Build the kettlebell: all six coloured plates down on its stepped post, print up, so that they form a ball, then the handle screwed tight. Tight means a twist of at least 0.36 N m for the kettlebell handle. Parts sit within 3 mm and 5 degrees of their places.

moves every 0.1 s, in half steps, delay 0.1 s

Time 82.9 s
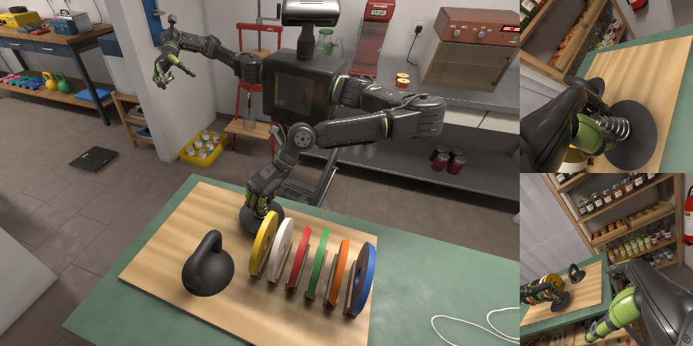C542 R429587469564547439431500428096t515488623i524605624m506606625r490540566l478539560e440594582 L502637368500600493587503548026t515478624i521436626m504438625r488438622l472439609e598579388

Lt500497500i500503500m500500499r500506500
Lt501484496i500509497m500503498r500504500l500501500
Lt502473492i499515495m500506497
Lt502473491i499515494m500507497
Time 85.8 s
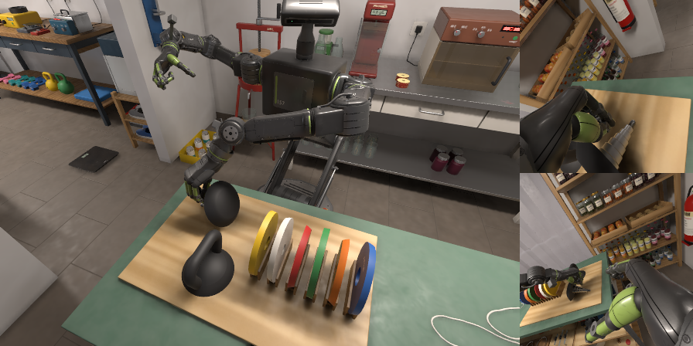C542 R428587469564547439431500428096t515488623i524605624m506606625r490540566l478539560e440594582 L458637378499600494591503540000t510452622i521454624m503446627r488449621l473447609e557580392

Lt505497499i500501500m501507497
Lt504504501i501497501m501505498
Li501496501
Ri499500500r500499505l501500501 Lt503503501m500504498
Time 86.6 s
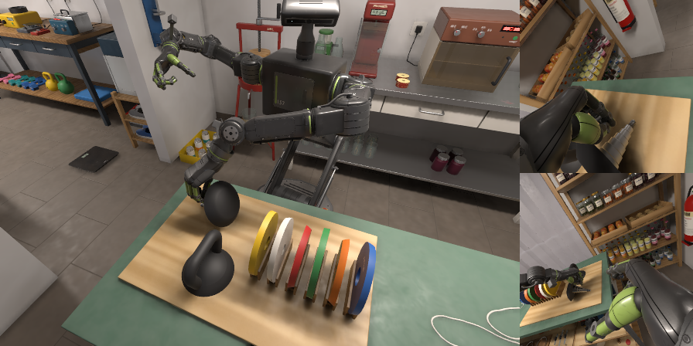C542 R429587469564547439431500428096t515488623i522606624m504606625r487568618l477551600e440594582 L458637378499600494591503540000t511453621i522454624m503446627r488449621l473447609e557580392

Rr501532504l494548505 Lt502503501
Rr501514498l499522495
Rr500508499l500507496 Li501496501
Rt500511501i500489501m500488500r500491499l501492504 L498488502
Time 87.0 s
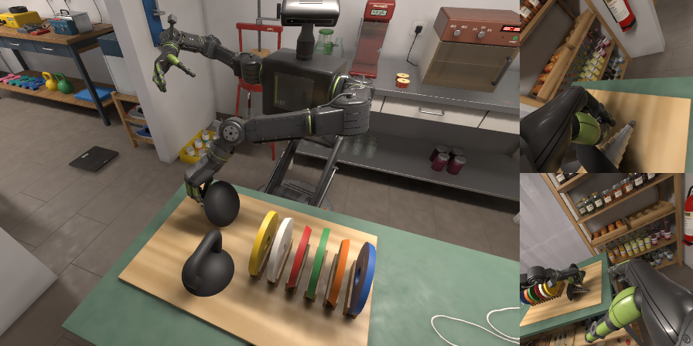C542 R429587469564547439431500428096t515488623i521606624m504606625r488605622l472600605e440594582 L458637378499600494591503540000t511454621i522454624m503447627r488449621l473447609e557580392

Rr500489500l500489505 L492470504
Rt500514501i500488500m500488500r500490499l500488503 L488446506
Rt500512500i500489500m500488500r500489500l500489501 L488424508
Rt500513500i500488500m500488500r500488500l500496500 L498404506
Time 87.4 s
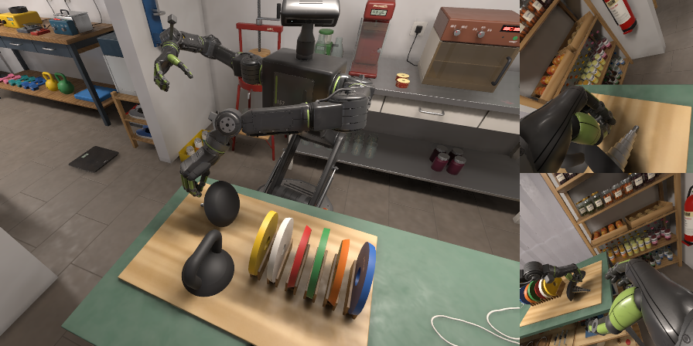C542 R429587469564547439431500428071t515504625i521589625m504590625r488591622l473584609e440594582 L455626379499600494591503540000t511455622i523451625m503447627r488449621l473447609e554576394

Rt500512500i500488500m500488500r500488500l500496500 L514396500
Rt500505500i500498500m500499500r500495500l500500499 L534398490498488502500
Rt501517498i500492499m500496499r500496500l500498500 L552408482498470504500
Rt500502500i500497500m500498500 L564426476498458506500
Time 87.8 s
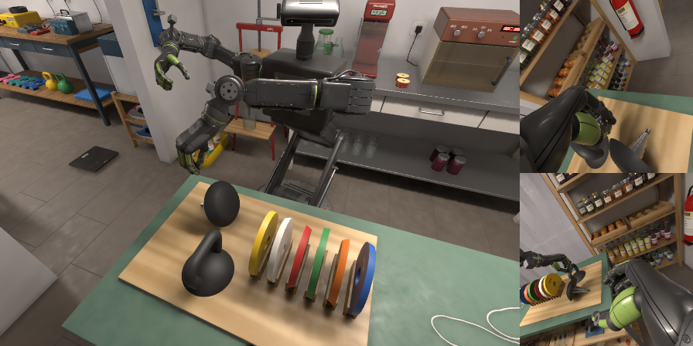C542 R429587469564547439431500428048t515517624i521579625m504582625r488580622l473581609e440594582 L461605377498600493587505549000t511455622i523451625m503447627r488449621l473447609e560566396

Rt501514498i500490499m500492499 L566444472496450508500
Rt499494500i500502500m500498500 L562458472496446510500
L560466472498446510500e534460516
R504500492502500502500 L560472472498446508500i500500501
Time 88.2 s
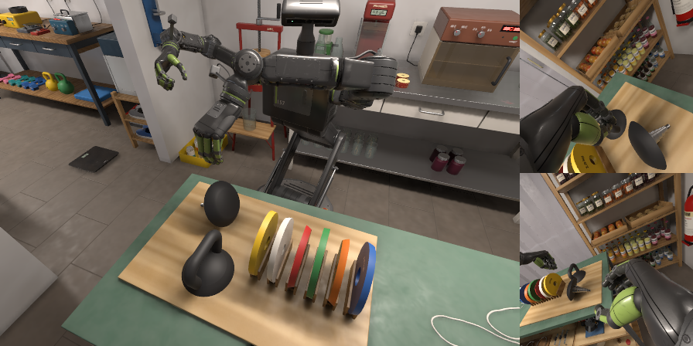C542 R429587469564547439431500428042t515519624i521576625m504577625r488578622l473581609e440594582 L475595371494599489561512578000t512455622i523450625m503447627r488449621l473447609e569557399

R508502478504498506500 L560476472496446508500m501503498
R514510458506496510500 L558478472496446508500i500501500
R520514436510494514500 L558482470496446510500
R524518420514492518500 L558484470496444510500i499501500
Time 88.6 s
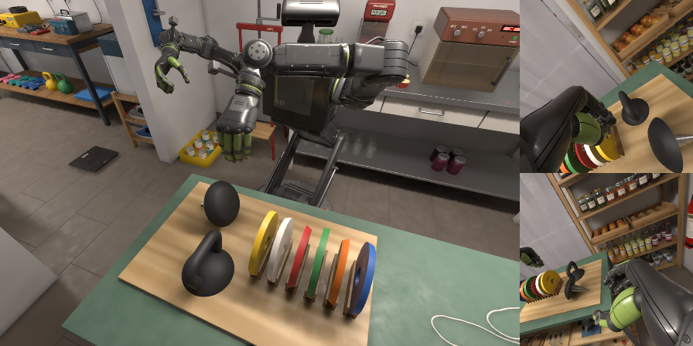C542 R431590461562555444433499426046t515516624i521578625m504577625r488578622l473581609e433594575 L487590365493598484524518596000t512456622i523451625m504448626r488449621l473447609e574551401

R526520412516492522500 L556484472498446508500
R528522408516492524500 L556486472498446508500
R528522408514492522500 L558488472496446508500
R528520408514492522500e454516372 L560492472496446508500
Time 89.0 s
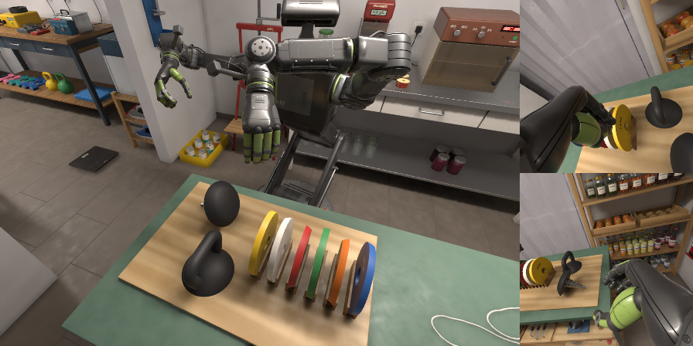C542 R436596441555570455439498421047t515516624i521578625m504577625r488578622l473581609e418599550 L500588359494598479482520596000t512456622i522451625m504448626r488449621l473447609e574549403

R530520408516492522500e466504374 L558494472496446510500
R530520410514492524500 L558496474498446510500
R530522410514490524500 L558498474498446508500
R530522410516490522500 L558500474496446508500
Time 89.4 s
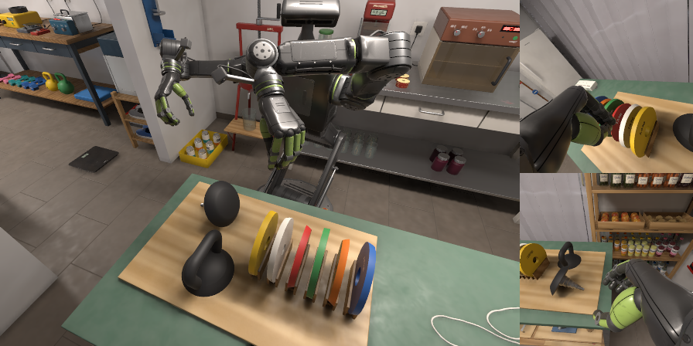C542 R442601422545583468445497416047t515516624i521578625m504577625r488578622l473581609e413599522 L512587353496597475444519581000t512456622i522451625m504448626r488449621l473447609e574549403

R530524408516492522500 L556504474496446508500
R532524410514492522500 L556506472496446510500m500503499
R532526412514492522500 L556504474496446510500
R530534416512492520500 L552504478498454508500
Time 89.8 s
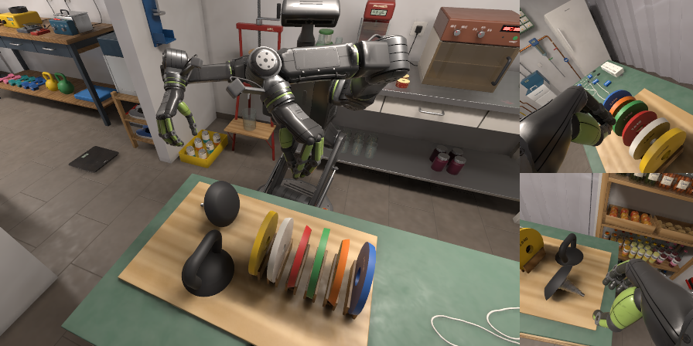C542 R448608402533593481451500413047t515516624i521578625m504577625r488578622l473581609e418596498 L524589347501596471415516551000t512456622i522451625m504448626r488449621l473447609e573551402

R530546422510494516500 L538502484498466506500
R528558432508496512500 L522500490498478502500
R526570444504498508500 L510498498500490500500
R524576456500498504500
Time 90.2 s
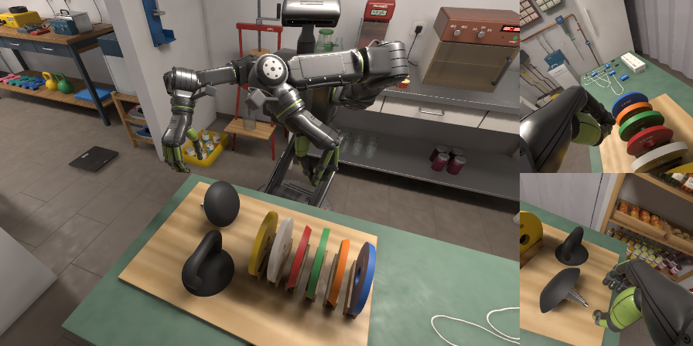C542 R453621387524596489455501411047t515516624i521578625m504577625r488578622l473581609e424598482 L530589344503596471407514535000t512456622i522451625m504448626r488449621l473447609e572553401

R522574466
R518562474
R512544482
R506526492
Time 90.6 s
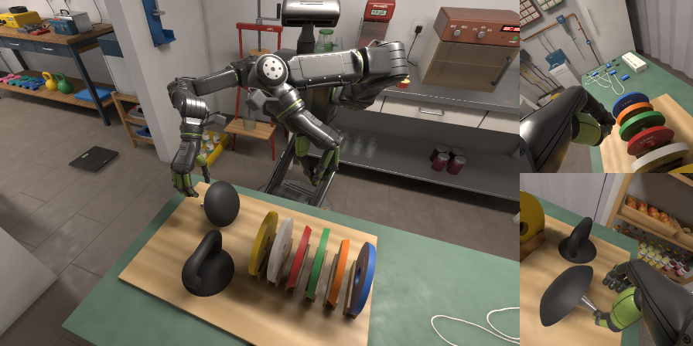C542 R457634381524597489455501411047t515516624i521578625m504577625r488578622l473581609e427604478 L530589344503596471407514535000t512456622i522451625m504448626r488449621l473447609e572553401

R504510498
hold
hold
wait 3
R498496504 L500498504
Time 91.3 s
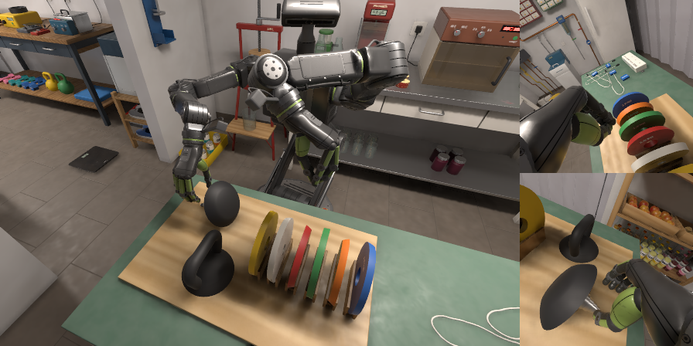C542 R458636380524596488455500411047t515516624i521578625m504577625r488578622l473581609e428605478 L530589344503596471407514535000t512456622i522451625m504448626r488449621l473447609e572553401

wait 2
R500498502
L500498502
R500500502 Lt501499500
R504510502
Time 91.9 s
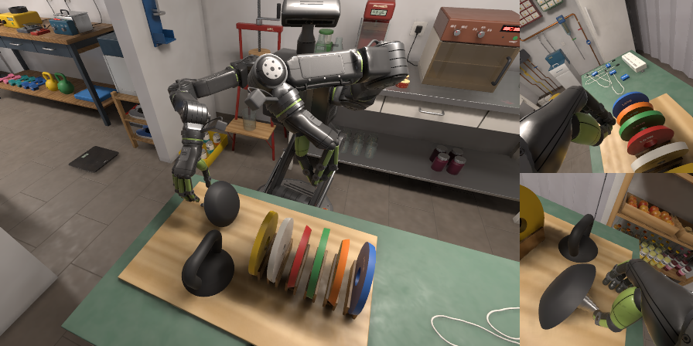C542 R457636380524596488455500411047t515516624i521578625m504577625r488578622l473581609e427605478 L529589344503596471407514535000t512456622i522451625m504448626r488449621l473447609e572553401

R506522502
R510532502
R510538502
R510538502500502500500
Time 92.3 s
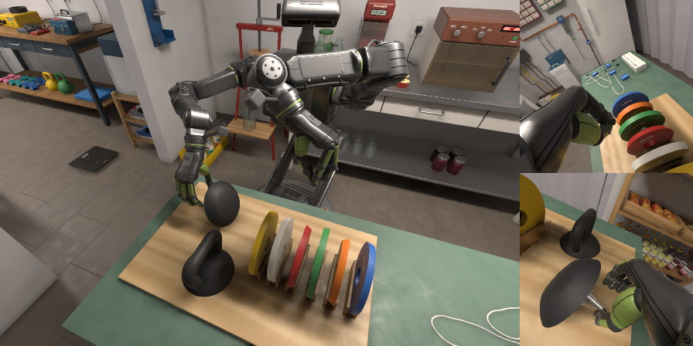C542 R459643381524596488455500411047t515516624i521578625m504577625r488578622l473581609e428608478 L529589344503596471407514535000t512456622i522451625m504448626r488449621l473447609e572553401

R510536502
R510534502
R508528502
R504516502
